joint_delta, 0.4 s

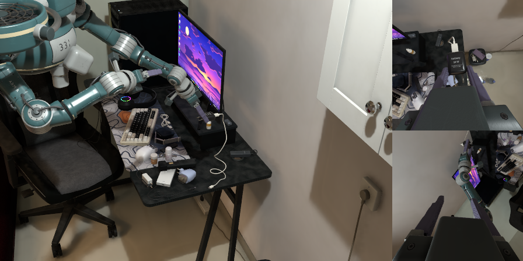R joints 49 18 -56 94 -88 46 -75, 353 133 1390, 5 95 -31, -84 -13 -53, 62. L joints 34 32 -33 43 20 -48 54, 435 430 1094, 35 35 -87, 70 -71 0, 41. Torso joints 929. Camera 1054 -1221 2156, -31 78 -54, 92 38 3

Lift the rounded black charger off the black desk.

R573555392509611382500500 L482514499543490489513490
